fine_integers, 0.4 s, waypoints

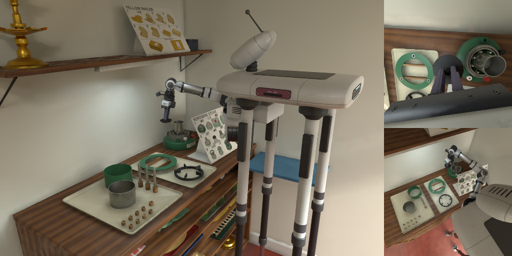R 800 -106 1101, 19 6 -98, 33 -94 1, 15. Base. Camera -401 1225 1613, 57 -76 -31, -80 -59 -2
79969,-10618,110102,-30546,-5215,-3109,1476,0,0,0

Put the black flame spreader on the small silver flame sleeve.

81059,-22699,109874,-30726,-4295,-3102,0,-16,12,-1
